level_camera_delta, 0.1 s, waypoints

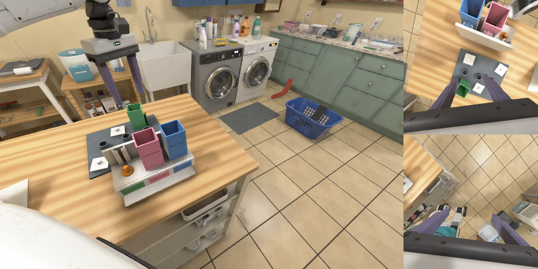R 348 145 84, 0 100 0, 92 0 -39, 128. L -236 254 461, 1 100 -1, -53 -1 -85, 76. Head 23 43. Camera 468, 0 68 73, 100 0 0

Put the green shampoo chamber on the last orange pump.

R500500500500501500500 L483508535501526500503 E504499
